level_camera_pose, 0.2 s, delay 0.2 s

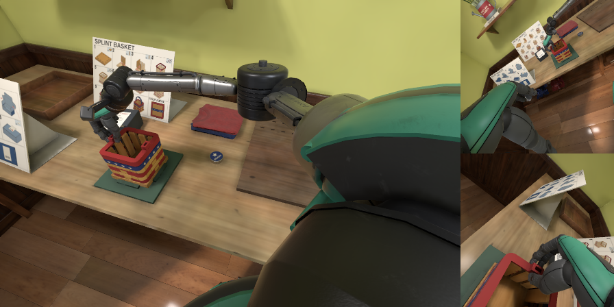R -351 423 446, 1 100 0, -96 1 28, 11, tips 15 34 124, 24 60 126, 6 60 125, -10 43 56, -22 42 51. L -562 80 -156, -1 100 -1, -9 -1 -100, 96, tips 15 12 123, 21 -106 124, 4 -106 125, -13 -107 122, -28 -104 102. Base. Head -44 45. Camera 567, 3 73 68, 100 -4 0
R412606361501600500404501528011t500500500i500500500m500500500r500500500l500500500 L360520211499600499491499400096t500500500i500500500m500500500r500500500l500500500 B500500500 E500500

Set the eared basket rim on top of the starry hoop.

R412606361501600500404501528014t500499500i500501500m500501500
